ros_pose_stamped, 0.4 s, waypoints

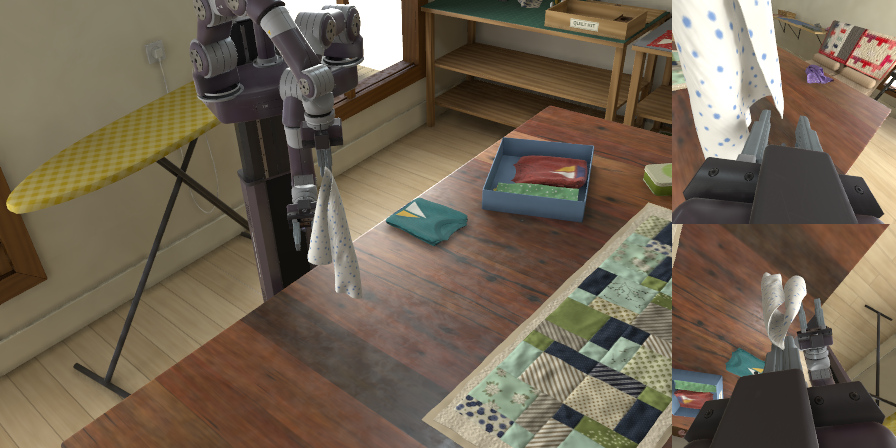R 493 -81 423, 1 0 -100, -43 -90 0, 4. L 456 -141 207, 88 -39 -26, -41 -91 -1, 36. Base. Camera 1784 -618 1214, -76 32 -56, 44 89 -9
right_pose: {position: {x: 0.4931, y: -0.0807, z: 0.4232}, orientation: {x: -0.976, y: 0.219, z: -0.005, w: 0.001}}
right_gripper: {position: 0.0042}
left_pose: {position: {x: 0.4564, y: -0.1410, z: 0.2072}, orientation: {x: 0.774, y: -0.167, z: 0.597, w: 0.124}}
left_gripper: {position: 0.0361}
base: {forward: 0.0000, left: 0.0000, turn_left: 0.000}

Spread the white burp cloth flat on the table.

right_pose: {position: {x: 0.4935, y: -0.0804, z: 0.4231}, orientation: {x: -0.976, y: 0.219, z: -0.005, w: 0.001}}
right_gripper: {position: 0.0000}
left_pose: {position: {x: 0.4799, y: -0.1493, z: 0.2039}, orientation: {x: 0.779, y: -0.145, z: 0.600, w: 0.109}}
left_gripper: {position: 0.0331}
